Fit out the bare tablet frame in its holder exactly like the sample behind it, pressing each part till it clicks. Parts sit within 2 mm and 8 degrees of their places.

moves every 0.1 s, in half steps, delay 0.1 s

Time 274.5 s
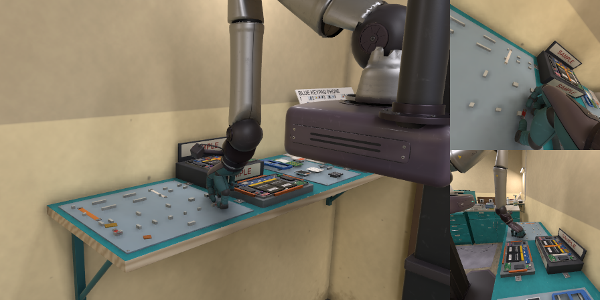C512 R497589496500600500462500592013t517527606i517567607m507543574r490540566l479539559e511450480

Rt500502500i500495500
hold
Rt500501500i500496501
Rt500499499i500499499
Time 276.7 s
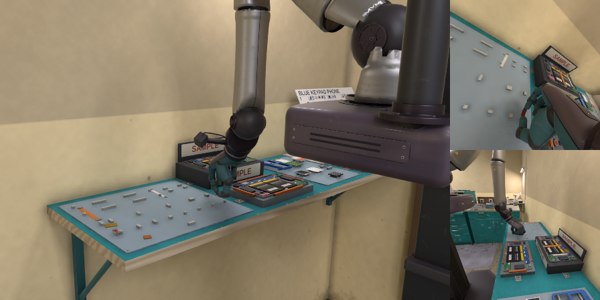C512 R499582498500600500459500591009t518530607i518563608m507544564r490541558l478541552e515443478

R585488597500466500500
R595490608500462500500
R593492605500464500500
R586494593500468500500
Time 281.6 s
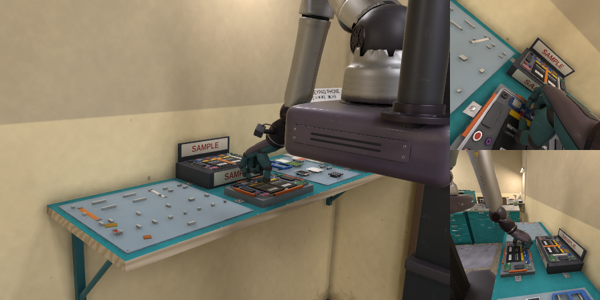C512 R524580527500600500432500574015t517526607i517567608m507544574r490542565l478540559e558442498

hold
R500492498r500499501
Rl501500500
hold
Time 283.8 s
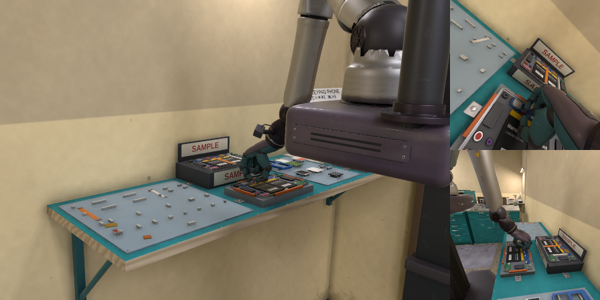C512 R523582527500600501432500574004t517533607i518561607m507544574r490540567l479539560e556443499

R500504498500502500500
R502502499500510500500
R500504498500518500500
R500510498500516500500
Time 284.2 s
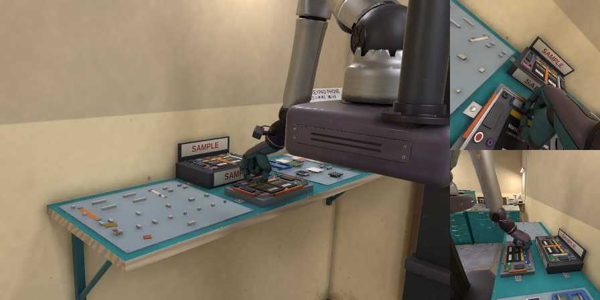C512 R523582527500600501436500577004t517533606i518561607m507544574r490540567l479539560e554444499

R500516498i499500501
R503526497i499501502
R503532497t501498501
R503532497t501498502i499502503
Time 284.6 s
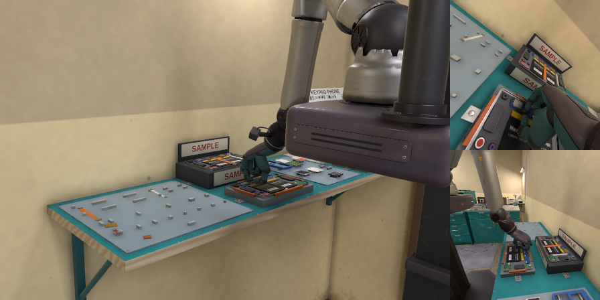C512 R523583527500600501439499579003t517534604i518560605m507544574r490540567l479539560e552445499

R502528499t501498503i499502504
R503514497t501502502i500499502m500500499r500500499l500500499
R502500499t501509498i501492498m500500497r500500497l501500497
R502496500t502516494i502487494
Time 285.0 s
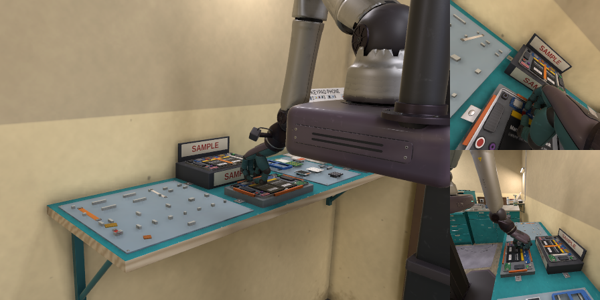C512 R523583527500600501439499579001t517535604i519559605m507544573r490540566l479539559e552445499

R501492502t502515493i502487494m500500497r500500497
R501472502t499492504i498507505m500500502r500500502l500500502
R502456500r500500502l500500502
R502460499
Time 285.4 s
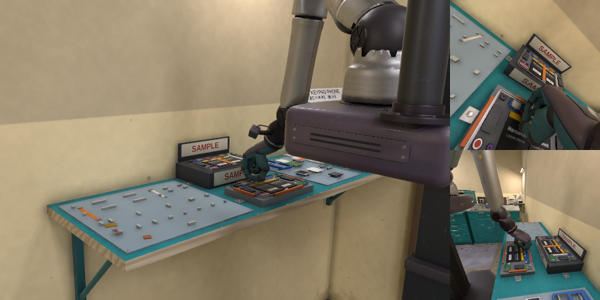C512 R523580528500600500439500579000t517537605i518558607m507543573r490540565l479539559e553441497

Rt500496502r500500501
Ri500501500
hold
hold
R493492486500496500500t500495501i499505500
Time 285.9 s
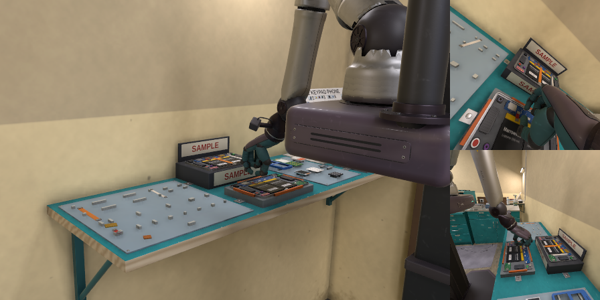C512 R523577528500600500439500579004t517533607i518561608m507544574r490540566l479539559e553439496

R481488470500488500500t500495500
R460488445500476500500
R443492422500466500500
R427498402500458500500
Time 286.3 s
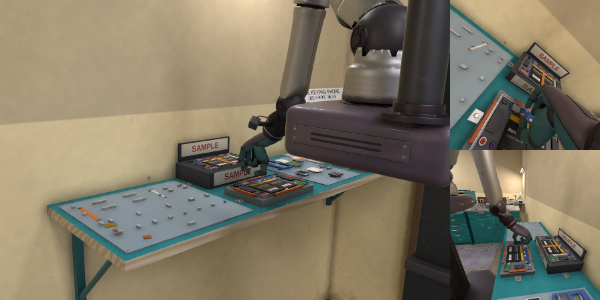C512 R519576522501600500433500574011t517529607i517566608m507544574r490540566l479539559e551437494

R416500389500452502500
R412502381500450502500
R411502377500448502500
R411504377500448500500
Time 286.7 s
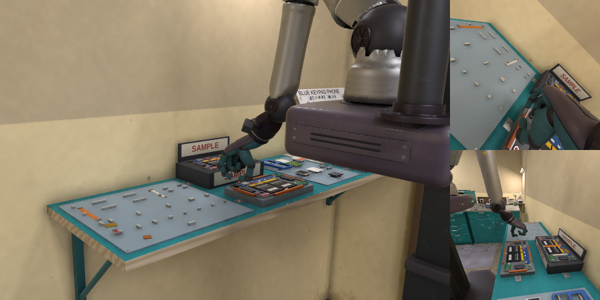C512 R505576504500600501415500553011t517528607i517566608m507544574r490540566l479539559e542437491

R413506378498448500500
R411508377498448500500
R413508378498448500500
R412508380500446502500
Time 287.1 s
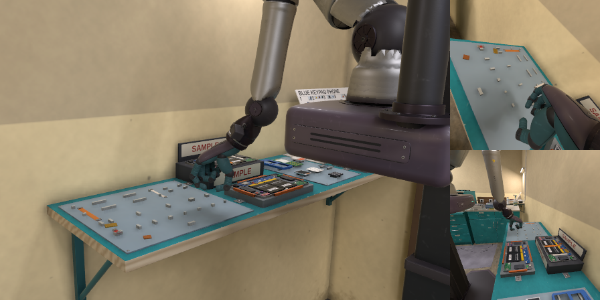C512 R490577483500600500403500524011t517528607i517566608m507544574r490540566l479539559e529439486

R412506380500446502500
R410508379500448502500
R412510380500448500500
R420512390500452500500
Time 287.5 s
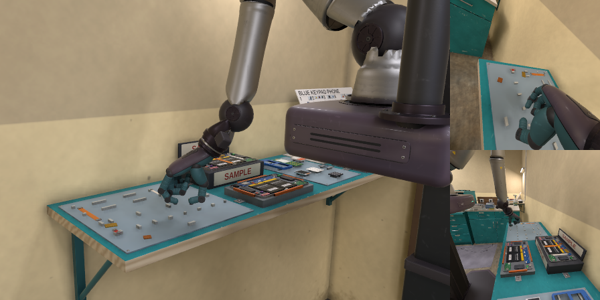C512 R474578462500600500400500493011t517528607i517566608m507544574r490540566l479539559e518442480

R431514405500458500500
R450514428498470501500
R466514453498480501500
R485510476
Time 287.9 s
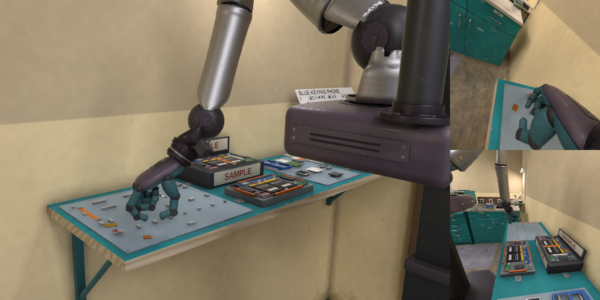C512 R463581447500600500405500470011t517528607i517566608m507544574r490540566l479539559e510447476

hold
hold
hold
hold
hold
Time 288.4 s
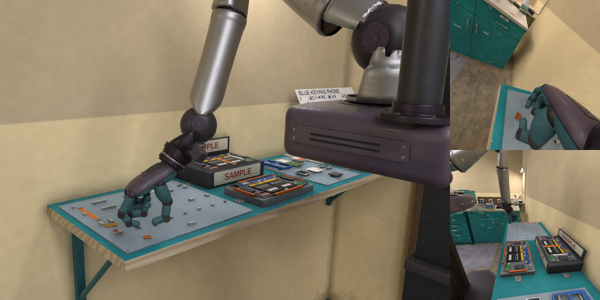C512 R461582445500600499405500467011t517528607i517566608m507544574r490540566l479539559e510448476

hold
hold
R504498501
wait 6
R502512500502500500500
R502524500
R502530499
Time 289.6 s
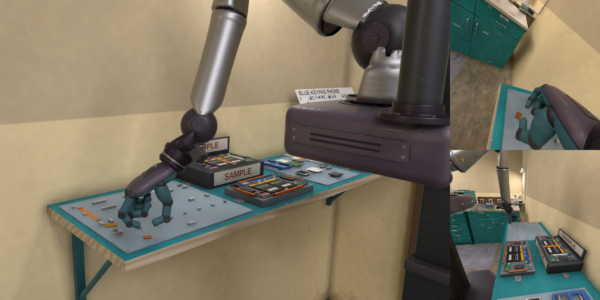C512 R462584445500600500405500467011t517528607i517566608m507544574r490540566l479539559e508449476

R502528500
R504522501
R504516501
hold
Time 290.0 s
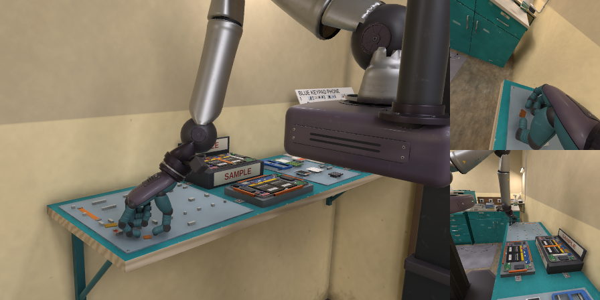C512 R462588445500600500405500467011t517528607i517566608m507544574r490540566l479539559e506453476

hold
hold
Rt500505500i501495500
hold
hold
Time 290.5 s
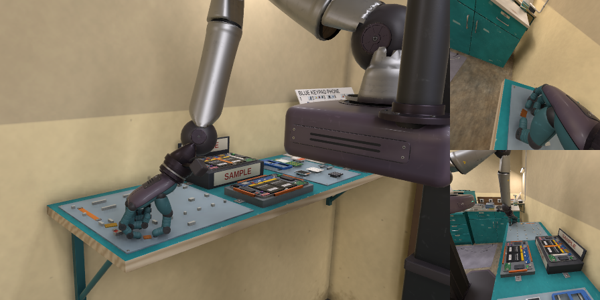C512 R462588445500600500405500467008t517530607i518563607m507544574r490540566l479539559e506453476

Ri500495501
Rt500501500
Rt500499500i499500500
R502502500t500500498i500499498r500500499
Rt501502498i501498498m500500497r500500497l500500497
